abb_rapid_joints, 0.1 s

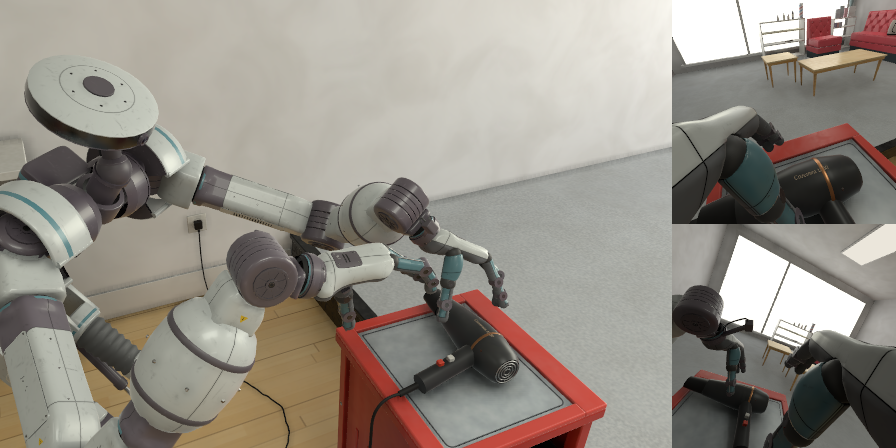R joints 93 40 -19 109 69 -74 14, 803 -171 1118, 31 42 -85, 76 44 49, 119, tips 21 -14 152, 30 130 154, 6 130 155. L joints 102 20 -44 92 24 -101 88, 932 60 976, 28 -33 -90, -75 -66 0, 117, tips 22 11 153, 30 -126 155, 6 -127 154. Torso joints 278. Camera 962 -972 1712, -26 83 -49, 95 31 3
T_ROB_R: MoveAbsJ [93.2,39.6,-18.9,108.6,69.4,-73.9,14.2], vmax, fine, tool0;
T_ROB_R: g_MoveTo 119.0;
T_ROB_R: Set_thumb [21.3,-13.6,151.9];
T_ROB_R: Set_index [29.9,129.6,153.6];
T_ROB_R: Set_middle [5.7,130.3,154.5];
T_ROB_L: MoveAbsJ [102.5,20.1,-43.9,92.1,24.3,-100.5,87.6], vmax, fine, tool0;
T_ROB_L: g_MoveTo 117.1;
T_ROB_L: Set_thumb [21.6,10.9,152.7];
T_ROB_L: Set_index [29.8,-126.3,154.6];
T_ROB_L: Set_middle [5.8,-126.9,154.4];
Set_torso [278.5];

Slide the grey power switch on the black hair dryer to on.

T_ROB_R: MoveAbsJ [94.9,39.5,-21.6,106.8,69.9,-75.6,9.0], vmax, fine, tool0;
T_ROB_R: Set_thumb [21.2,-13.5,151.9];
T_ROB_R: Set_index [30.0,129.5,153.6];
T_ROB_R: Set_middle [5.7,130.2,154.5];
T_ROB_L: MoveAbsJ [101.3,19.4,-45.4,90.7,23.1,-98.0,88.7], vmax, fine, tool0;
T_ROB_L: g_MoveTo 109.5;
T_ROB_L: Set_thumb [21.6,6.9,153.7];
T_ROB_L: Set_index [29.8,-121.3,154.6];
T_ROB_L: Set_middle [5.8,-121.9,154.4];
